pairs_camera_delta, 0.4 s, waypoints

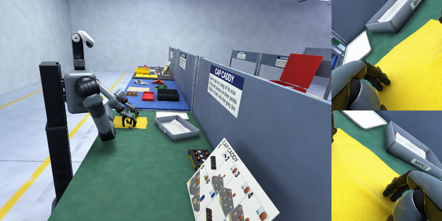R -299 117 1573, -6 94 34, 100 4 8, 60, tips 16 10 125, 27 86 126, 6 87 124, -13 40 64. L -308 53 1753, -6 94 33, -100 -3 -8, 62, tips 16 -10 125, 27 -88 126, 6 -87 124, -13 -41 64. Base. Camera 665, 6 -94 -33

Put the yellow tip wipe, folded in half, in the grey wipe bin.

R: position x=+2 y=+4 z=+2 rotation rx=-0.2 ry=+0.1 rz=+0.1 grip=-19 thumb thumb_x=+1 thumb_y=+6 thumb_z=-1 index index_x=+0 index_y=-3 index_z=-1 middle middle_x=+0 middle_y=-4 middle_z=+0 ring ring_x=+0 ring_y=+0 ring_z=-5 | L: position x=+1 y=+4 z=+2 rotation rx=-0.2 ry=-0.1 rz=+0.2 grip=-21 thumb thumb_x=+1 thumb_y=-5 thumb_z=-1 index index_x=+0 index_y=+6 index_z=-1 middle middle_x=+0 middle_y=+4 middle_z=+0 ring ring_x=+0 ring_y=+0 ring_z=-4
